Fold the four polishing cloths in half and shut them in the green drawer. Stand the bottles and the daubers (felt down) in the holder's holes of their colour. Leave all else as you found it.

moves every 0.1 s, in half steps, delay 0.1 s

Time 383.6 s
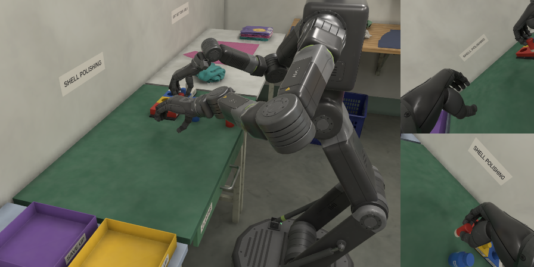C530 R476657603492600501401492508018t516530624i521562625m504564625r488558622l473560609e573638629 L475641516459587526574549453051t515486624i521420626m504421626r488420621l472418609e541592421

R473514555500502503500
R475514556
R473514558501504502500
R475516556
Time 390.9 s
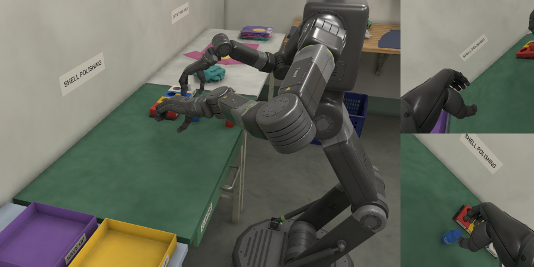C530 R491656614494600501401494513045t515517624i522576626m504576625r488578622l472580609e586639637 L475641516459587526574549453051t515486624i521420626m504421626r488420621l472418609e541592421

R507518500
R501524502
R500524503
R501524502
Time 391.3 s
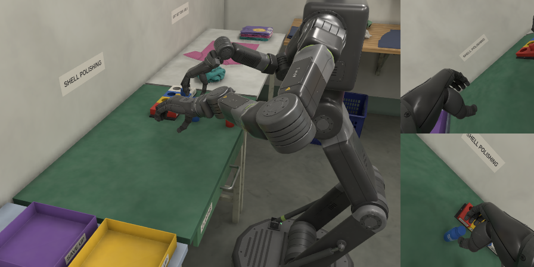C530 R491660613494600501401494513045t515517624i522576626m504576625r488578622l472580609e588640636 L475641516459587526574549453051t515486624i521420626m504421626r488420621l472418609e541591421

R501524502
R501520502
R501514502
hold
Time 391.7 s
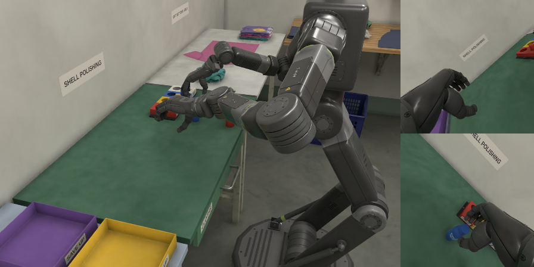C530 R491665613494600501401494513045t515517624i522576626m504576625r488578622l472580609e589641636 L475641516459587526574549453051t515486624i521420626m504421626r488420621l472418609e541591421

hold
hold
R501502502t500503500i499496500m500498500r500497500l500496500
Rt500509500i499490500m500492500r500491500l500491500
R501502502t500512500i500487500m500488500r500487500l500487500
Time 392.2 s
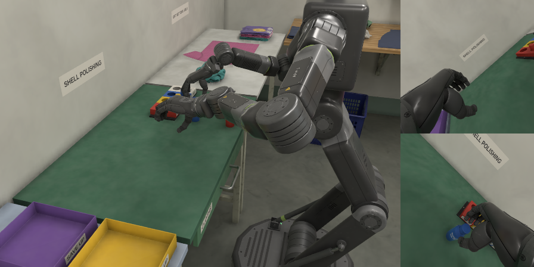C530 R491665613494600501401494513038t515520624i521572626m504574625r488574622l473576609e589641636 L475641516459587526574549453051t515486624i521420626m504421626r488420621l472418609e541592421

Rt500511500i500493499m500488500r500489500l500489500
Rt500503500i500495499m500495500l500495500
Rt500499500i500498500r500497499l500497500
Rt500505498i500495499r500495500l500495500
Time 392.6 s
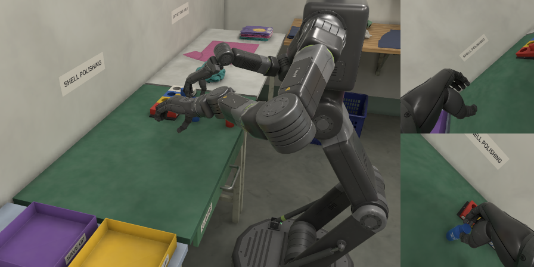C530 R491665613494600501401494513023t515527625i521564625m504565625r488563622l473566609e589641635 L475641516459587526574549453051t515486624i521420626m504421626r488420621l472418609e541592421

Rt501513497i500493499m500498499r500496500
Rt501515496i500493498m500497499
Rt501510497i499494498
Rt501510498i499492498m500495499r500498500l500498500
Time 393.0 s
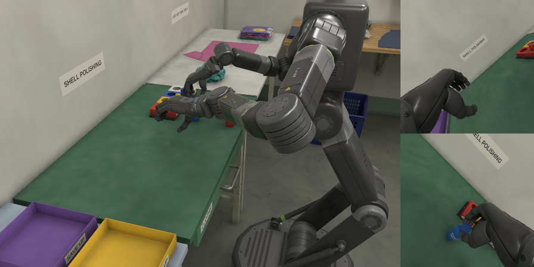C530 R491665613494600501401494513019t515530624i521564626m504565625r488559622l473561609e589641635 L475641516459587526574549453051t515486624i521420626m504421626r488420621l472418609e541592421

hold
Rl500499500
hold
Rt501510497i500493498m500497498
Rt501511497
hold
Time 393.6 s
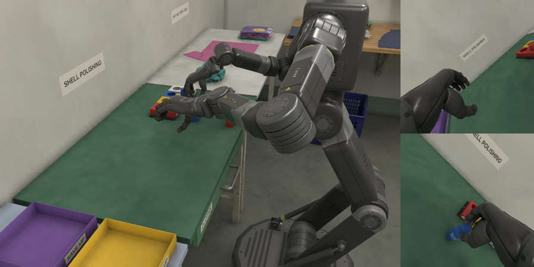C530 R491665613494600501401494513019t515529624i521563626m504564625r488558622l473559609e589641635 L475641516459587526574549453051t515486624i521420626m504421626r488420621l472418609e541592421

R501496502
R501492502
R498482501
R500474503
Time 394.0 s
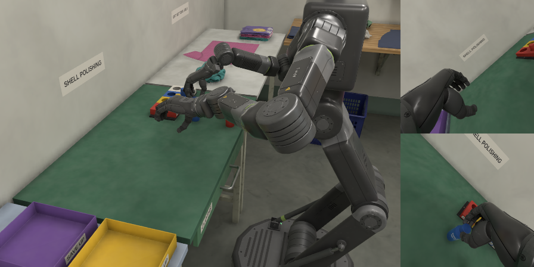C530 R491665613494600501401494513019t515529624i521563626m503564625r488558622l473559609e589641636 L475641516459587526574549453051t515486624i521420626m504421626r488420621l472418609e541592421

R500470503
R500470503t501512497i499492498m501496499
R500476503t501513496i499491497
R501486502t501515496i499490497m501495499
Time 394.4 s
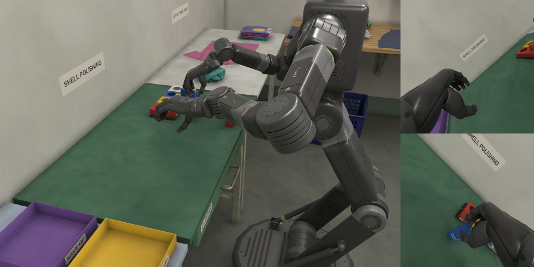C530 R491659614494600501401494513019t515529624i521563626m504564625r488558622l473559609e587640636 L475641516459587526574549453051t515486624i521420626m504421626r488420621l472418609e541591421

Rt501516495m500495498
hold
hold
R497490510
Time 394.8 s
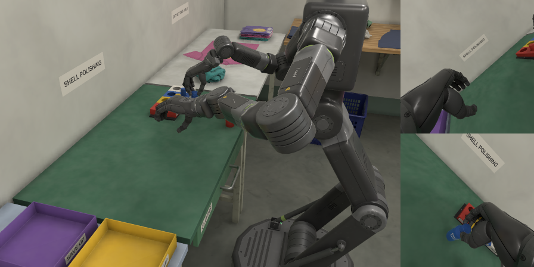C530 R491659614494600501401494513019t515530624i521563626m504564625r488558622l473559609e587640636 L475641516459587526574549453051t515486624i521420626m504421626r488420621l472418609e541592421

R492480516
R488470527
R484464532
R482458539
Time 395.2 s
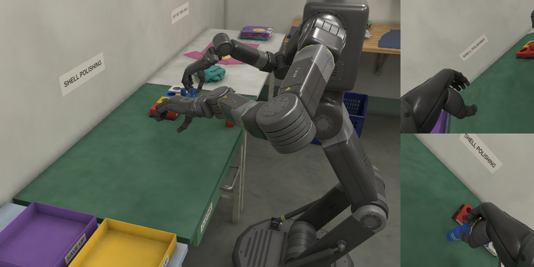C530 R489655617494600501401494513019t515530624i521563626m504564625r488558622l473559609e584638639 L475641516459587526574549453051t515486624i521420626m504421626r488420621l472418609e541592421

R478454541
R476456545500502500500
R475466546
R473476550
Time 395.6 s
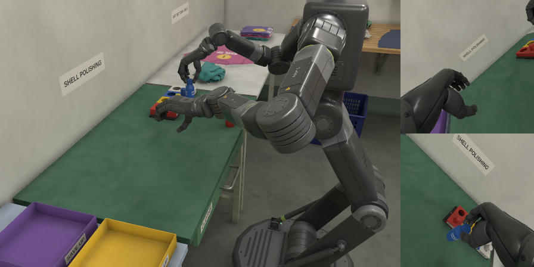C530 R485647625495600501401494514019t515530624i521563626m504564625r488558622l473559609e579633642 L475641516459587526574549453051t515486624i521420626m504421626r488420621l472418609e541592421

R471484554500502500500
R470488557
R470492557498502501500
R469494558500502503500
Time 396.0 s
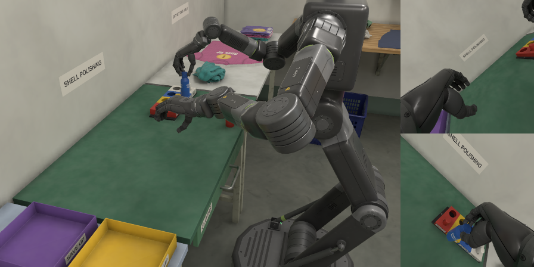C530 R479644635495600501401495515019t515530624i521563626m504564625r488558622l473559609e575629645 L475641516459587526574549453051t515486624i521420626m504421626r488420621l472418609e541592421

R470496557
R470496560501502502500
R470498557500502500500
R470500557
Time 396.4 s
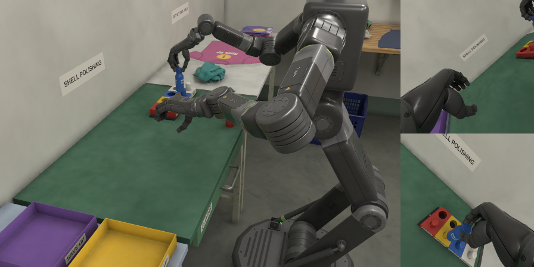C530 R473644646494600501401494516019t515530624i521563626m504564625r488558622l473559609e572625647 L475641516459587526574549453051t515486624i521420626m504421626r488420621l472418609e541592421

R470500557
R472500556501502502500
R473506555
R476518548
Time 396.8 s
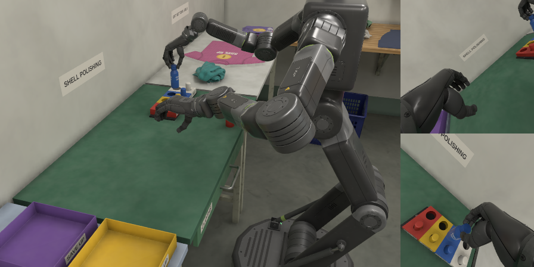C530 R467644657494600501402494517019t515530624i521563626m504564625r488558622l473559609e567620648 L475641516459587526574549453051t515486624i521420626m504421626r488420621l472418609e541592421

R478530541
R486540525
R494540512
R500536503
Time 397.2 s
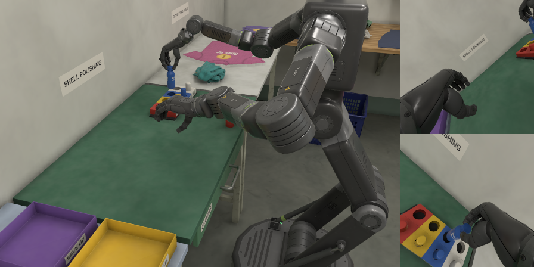C530 R463651664494600501402494517019t515530624i521563626m504564625r488558622l473559609e565619647 L474641516459587526574549453051t515486624i521420626m504421626r488420621l472418609e541592421

R501524502
R503512500
hold
R503498500
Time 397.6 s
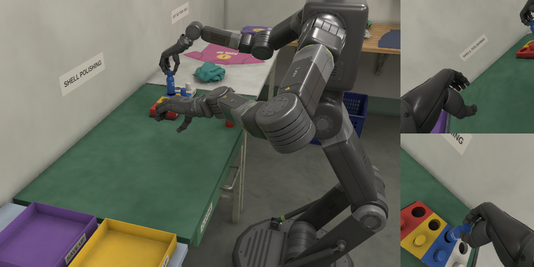C530 R463656664494600501402494517019t515530624i521563626m504564625r488558622l473559609e565620646 L475641516459587526574549453051t515486624i521420626m504421626r488420621l472418609e541592421

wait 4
R503498500
hold
R503500498
R503502498
R503504498
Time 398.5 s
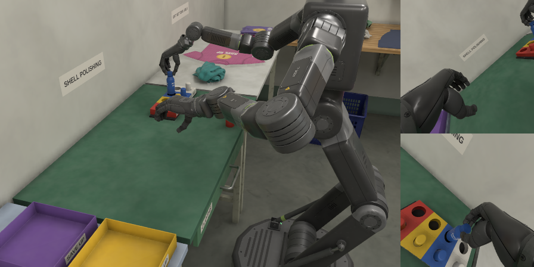C530 R463656664494600501402494517019t515530624i521563626m504564625r488558622l473559609e565621646 L475641516459587526574549453051t515486624i521420626m504421626r488420621l472418609e541592421

R503506500
R503506500
R503508500
R503510500
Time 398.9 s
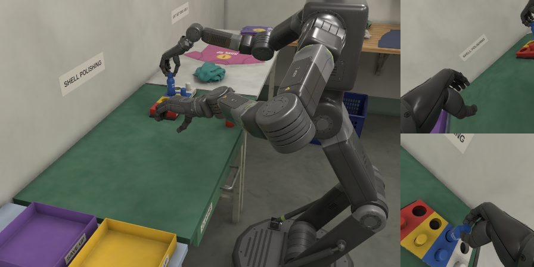C530 R463657664494600501402494517019t515530624i521563626m504564625r488558622l473559609e565621646 L475641516459587526574549453051t515486624i521420626m504421626r488420621l472418609e541592421

R503512500
R503514500
R503514500
R503514500
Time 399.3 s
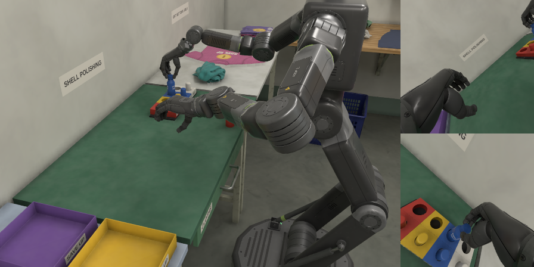C530 R463660664494600501402494517019t515530624i521563626m504564625r488558622l473559609e566622645 L475641516459587526574549453051t515486624i521420626m504421626r488420621l472418609e541592421

R502510499
R502508499
R500506500
hold
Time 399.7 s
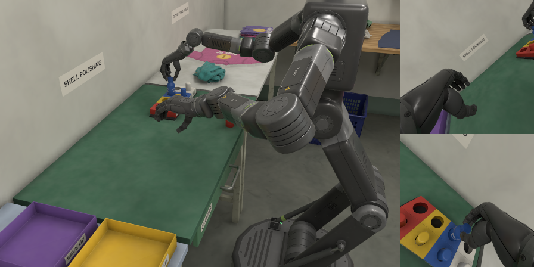C530 R463663664494600501402494517019t515530624i521563626m504564625r488558622l473559609e566622645 L475641516459587526574549453051t515486624i521420626m504421626r488420621l472418609e541592421

hold
R503498500
hold
hold
Rt501507498i500494498m500497499
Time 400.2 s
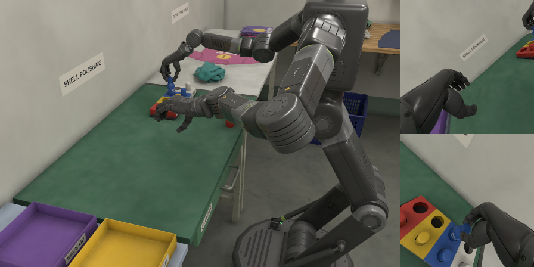C530 R463663664494600501402494517019t515530624i521563626m504564625r488558622l473559609e566622645 L475641516459587526574549453051t515486624i521420626m504421626r488420621l472418609e541592421

Rt500499500i500499500m500499500
Ri500501500m500501500r500501500l500501500
Rt500499500i500502500m500502500r500502500l500502500
Rt500499500i500503500m500503500r500503500l500503500
Rt500498500i500503500m500503500r500504500l500504500
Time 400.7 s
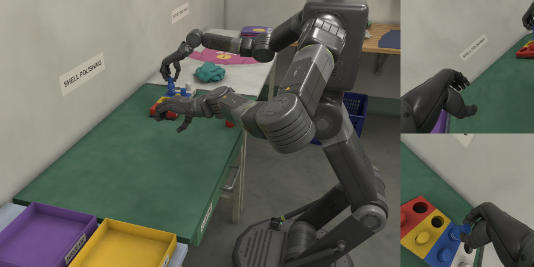C530 R463663664494600501402494517023t515527624i521565626m504566625r488559622l473561609e566622645 L475641516459587526574549453051t515486624i521420626m504421626r488420621l472418609e541592421

Rt500492500i500509500m500508500r500513500l500510500
Rt500491500i500511500m500509500r500511500l500512501
Ri500508500r500510500l500513500
Rr500508500l500509500
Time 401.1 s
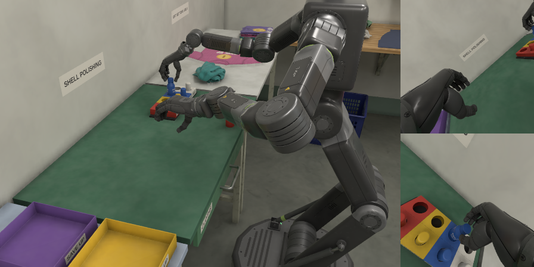C530 R463663664494600501402494517040t514520624i521575626m504574625r488571622l473572610e566622645 L475641516459587526574549453051t515486624i521420626m504421626r488420621l472418609e541592421

hold
hold
hold
hold
